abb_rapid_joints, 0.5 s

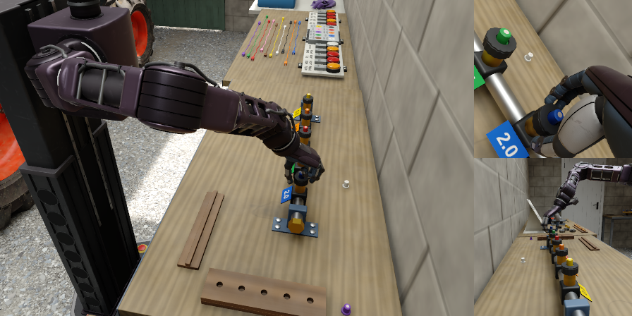R joints 103 28 -127 101 55 -38 73, 548 -46 949, 0 -1 -100, 92 39 -1, 38, tips 12 14 105, 20 65 105, 5 65 105, -8 34 55, -18 33 49. Torso joints 701. Base. Camera 532 -716 1495, -16 78 -60, 98 21 0
MoveAbsJ [103.3,28.3,-126.5,101.0,54.9,-38.5,72.7], vmax, fine, tool0;
g_MoveTo 38.3;
Set_thumb [12.1,13.9,104.5];
Set_index [20.5,64.6,105.4];
Set_middle [5.4,65.0,105.1];
Set_ring [-8.0,34.0,54.9];
Set_little [-18.0,33.3,48.8];
Set_torso [701.4];
Set_base [0.0,0.0,0.0];

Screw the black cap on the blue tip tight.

MoveAbsJ [103.0,30.1,-128.1,91.2,101.9,-22.1,0.3], vmax, fine, tool0;
g_MoveTo 38.2;
Set_thumb [12.2,13.8,104.5];
Set_index [20.5,64.8,105.4];
Set_middle [5.7,65.1,105.2];
Set_ring [-8.0,34.4,54.2];
Set_little [-17.9,33.4,49.0];
Set_base [0.1,-0.1,0.0];
